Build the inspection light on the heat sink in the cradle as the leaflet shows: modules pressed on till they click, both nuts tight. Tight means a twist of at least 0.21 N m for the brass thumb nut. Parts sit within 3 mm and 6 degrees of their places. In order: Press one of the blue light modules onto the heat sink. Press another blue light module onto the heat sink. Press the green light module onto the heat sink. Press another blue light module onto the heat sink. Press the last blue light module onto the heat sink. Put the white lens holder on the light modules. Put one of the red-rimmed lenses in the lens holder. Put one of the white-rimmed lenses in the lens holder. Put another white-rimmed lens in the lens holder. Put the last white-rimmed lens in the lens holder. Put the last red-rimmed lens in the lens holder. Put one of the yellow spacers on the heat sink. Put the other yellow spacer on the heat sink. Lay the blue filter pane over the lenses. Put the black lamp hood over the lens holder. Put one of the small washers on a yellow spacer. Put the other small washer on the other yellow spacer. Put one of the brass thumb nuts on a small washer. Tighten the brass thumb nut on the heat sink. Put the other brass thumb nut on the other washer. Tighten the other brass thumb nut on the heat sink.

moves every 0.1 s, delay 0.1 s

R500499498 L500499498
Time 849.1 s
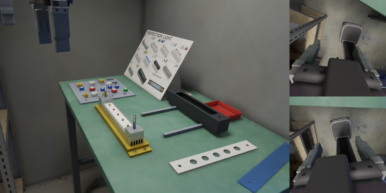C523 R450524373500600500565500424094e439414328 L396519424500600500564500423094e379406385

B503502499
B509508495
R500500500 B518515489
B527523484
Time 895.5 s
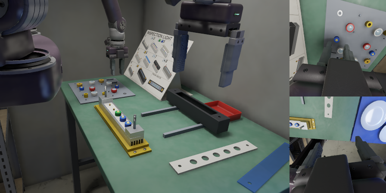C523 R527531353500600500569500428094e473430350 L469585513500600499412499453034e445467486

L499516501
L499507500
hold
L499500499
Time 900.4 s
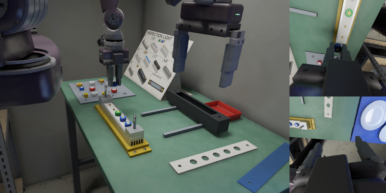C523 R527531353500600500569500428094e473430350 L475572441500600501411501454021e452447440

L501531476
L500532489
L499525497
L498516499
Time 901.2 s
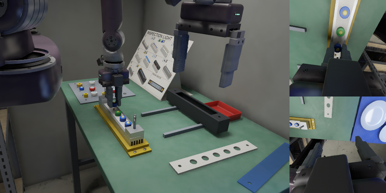C523 R527531353500600500569501428094e473430350 L475587432500600500411500454021e463460432

hold
hold
hold
L498500501
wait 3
L499503500
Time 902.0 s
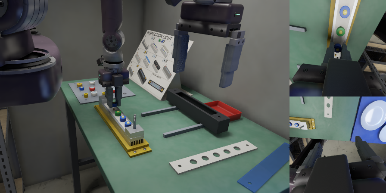C523 R527531353500600500569501428094e473430350 L475587433500600500411500454021e463460432

L499506500
L499507500
L498506501
L498504501
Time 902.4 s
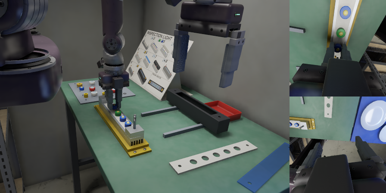C523 R527531353500600500569501428094e473430350 L475590433500600500411500454021e464462432

hold
hold
L499502500
L499504500
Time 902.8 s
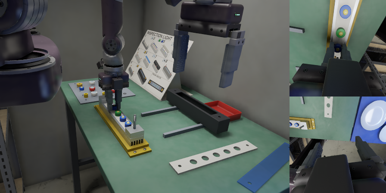C523 R527531353500600500569501428094e473430350 L475590433500600500411500454021e464463432

L499506500
L499508500
L499509500
L499508500
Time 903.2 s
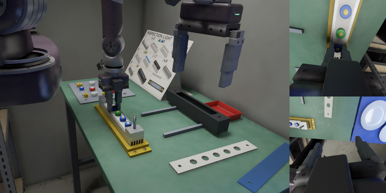C523 R527531353500600500569501428094e473430350 L475592433500600500411500454021e465464432

L499507500
hold
L499504500
L499501500
L499499500
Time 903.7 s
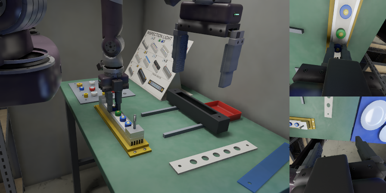C523 R527531353500600500569501428094e473430350 L475592433500600500411500454021e465464432

L499497500
hold
hold
hold
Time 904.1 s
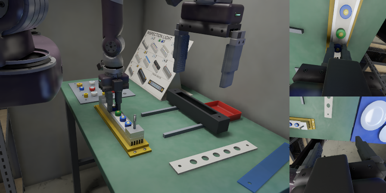C523 R528531353500600500569501428094e473430350 L475592433500600500411500454021e464464432

hold
L499497500499500500513
hold
hold
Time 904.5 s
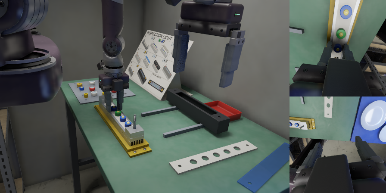C523 R527531353500600500569501428094e473430350 L475591433500600500411500454034e465464432

hold
hold
hold
L499491500500500500500
L498481500500501500500
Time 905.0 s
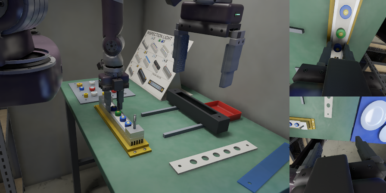C523 R527531353500600500569501428094e473430350 L475591433500600500411500454034e465464432

L495466504500503500500
L491456510500505500500
L482462523500506500500
L473477535500506500500
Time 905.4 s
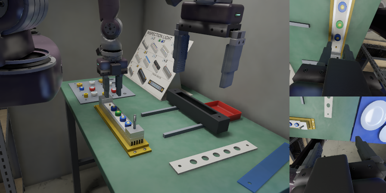C523 R527531353500600501569501428094e473430350 L474578434500600500409500458034e457452434

L468490544500506501500
L466497548500506501500
L464500550501506501500
L464500549501507500500
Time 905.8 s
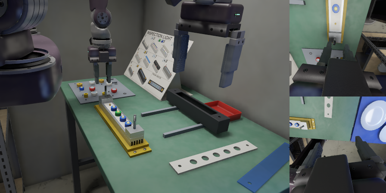C523 R527531353500600501569501428094e473430350 L461572453500600500406500467034e449445447

L464499549500507500500
L466497549500507501500
L467497550501506501500
L467498551501506501500
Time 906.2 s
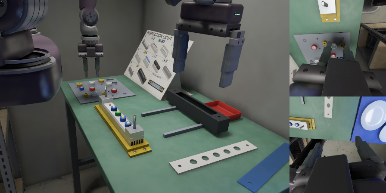C523 R527531353500600501569501428094e473430350 L446573473501600499403501477034e442445466

L466502551501506501500
L467508550501507501500
L471518546501507501500
L475527540501506501500
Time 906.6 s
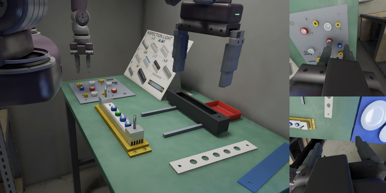C523 R527531353500600501569501428094e473430350 L433576492501600499401501486034e430448483

L482532529501505501500
L489532518502505501500
L495524508
L499515502501502500500
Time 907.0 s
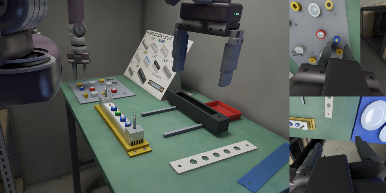C523 R527531353500600500569500428094e473430350 L426590502500600500400500493034e424461494

L500507500
hold
hold
L499499500
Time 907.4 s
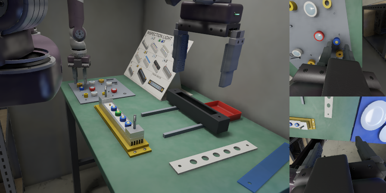C523 R527531353500600500569500428094e473430350 L426593502500600500400500495034e423466494

hold
L501504500
L503509500
L502514500
L501515500
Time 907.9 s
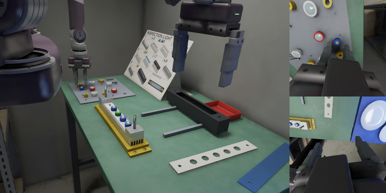C523 R527531353500600500569500428094e473430350 L427595503500600500400500495034e424468494

L500512500
L499508500
L499504500
hold
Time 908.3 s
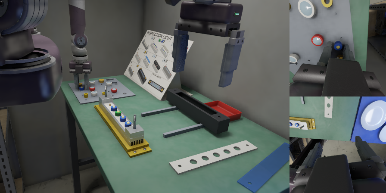C523 R527531353500600500569500428094e473430350 L427601503500600500400500495034e424473494

hold
L500499499500500500466
hold
L499499499
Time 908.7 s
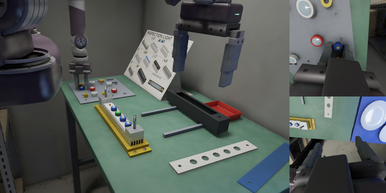C523 R527531353500600500569500428094e473430350 L427601503500600500400500494021e424474494

hold
hold
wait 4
L500499498
hold
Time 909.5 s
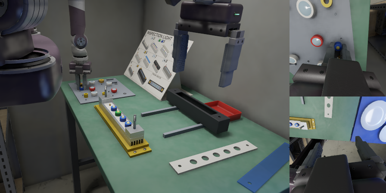C523 R527531353500600500569500428094e473430350 L427601503500600500400500494020e424474494

hold
L499499499
hold
L499495499
L499487499
L500474498500499500500
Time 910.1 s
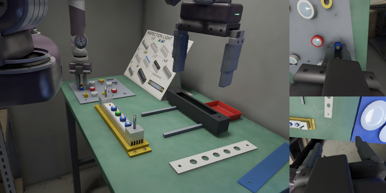C523 R527531353500600500569500428094e473430350 L427600502500600500400500494020e424473494

L500460496500497500500
L502457494500495500500
L504465490500495500500
L506474488499496500500
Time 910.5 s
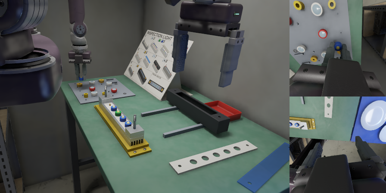C523 R527531353500600500569500428094e473430350 L428586502500600501400500491020e424459492

L507476488499497500500
L511478480499496500500
L520479468500494499500
L526483459500494499500
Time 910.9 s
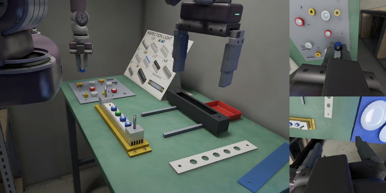C523 R527531353500600500569500428094e473430350 L432575497500600501401500485020e427448487

L528492456499494500500
L528500455499494500500
L529503453499493499500
L529503451499493499500
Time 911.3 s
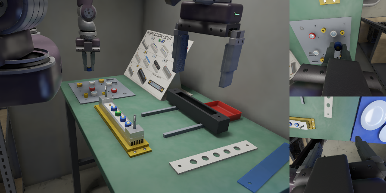C523 R527531353500600500569500428094e473430351 L444570481499600501403499477020e437443472

L529503450499493499500
L530504451499493499500
Re500499500 L530504451499493499500e523505461
L528507453499493499500
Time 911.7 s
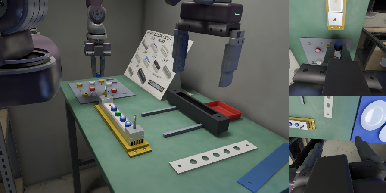C523 R527531353500600500569500428094e473430351 L457570462500600501406500467020e447443456

L525515458499494499500
L521522468500494500500
L513529482500494500500
L506531492500496499500
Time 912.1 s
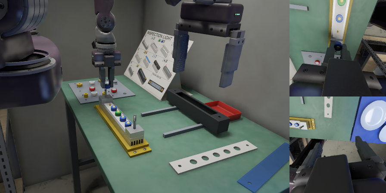C523 R527531353500600500569500428094e473430351 L468576445500600500409500458020e457449443

L501524498500497499500
L499514500
L498506500
hold
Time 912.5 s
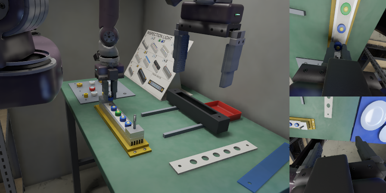C523 R528531353500600500569501428094e473430350 L470585443500600500411500454020e463458442

hold
hold
L500503501
L499506501
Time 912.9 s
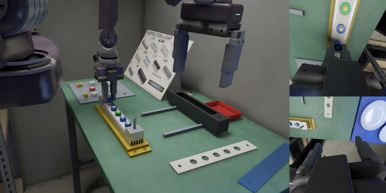C523 R527531353500600500569501428094e473430350 L469587443500600500411500454020e464459442

L499507501
L499505500
L499504500
L498504500
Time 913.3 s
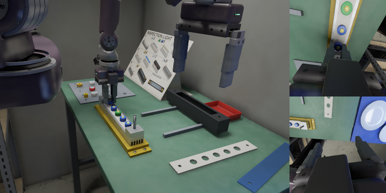C523 R527531353500600500569501428094e473430350 L470589443500600500411500454020e465461442

hold
hold
hold
L500503500
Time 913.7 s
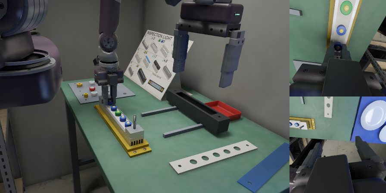C523 R527531353500600500569501428094e473430350 L469590443500600500411500454020e465462442

L500505501
L500506501
L500507501
L500509501
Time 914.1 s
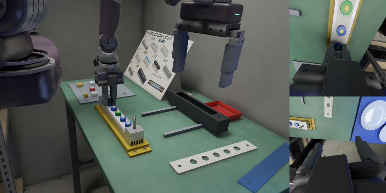C523 R527531353500600501569501428094e474430350 L469591443500600500411500454020e466463443

L500509501
hold
L500507501501500500500
L500504501
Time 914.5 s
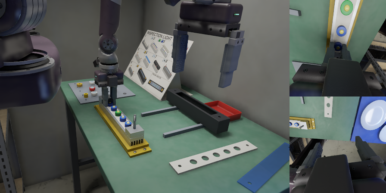C523 R527531353500600501569501428094e474430350 L469592443500600500411500454020e466464443

L500501500
L500499500
L500497500
hold
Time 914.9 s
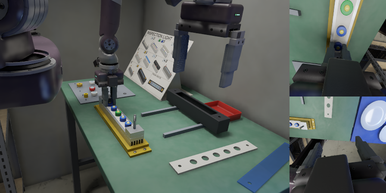C523 R527531353500600500569501428094e473430350 L469592443499600501411500454020e466464442

hold
L500497500500500499514
hold
hold
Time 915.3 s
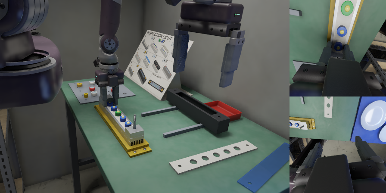C523 R527531353500600500569501428094e473430350 L470591443500600501411501454034e466463442

hold
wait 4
L498500501
hold
hold
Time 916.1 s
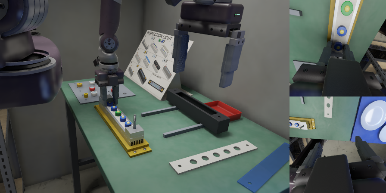C523 R527531353500600500569501428094e473430350 L470591443500600501411501454034e466463442

hold
R502504504 L499491500
R506509509 L499484500
R509511512500502500500 L498480500
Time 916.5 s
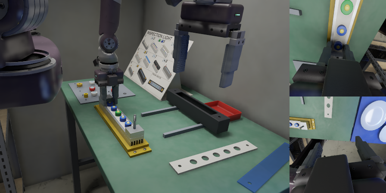C523 R528532354500600500569501428094e474430351 L469590443500600501411501454034e465462442

R510511512500503499500 L498480500
R510512512500503499500 L499479500
R509512512500503499500 L499478500
R511514514500504500470 L499480500499500500500
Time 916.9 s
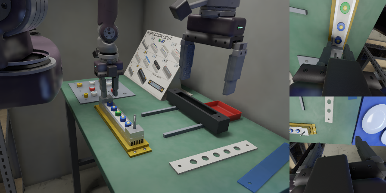C523 R532537358500600500567500426094e480434353 L469582443501600501411501454034e461454442

R518521521500506500500e511509505 L498488500e499489500
R521526525500507500500e528522514
R515518517500505500500 L499500500
R505507507
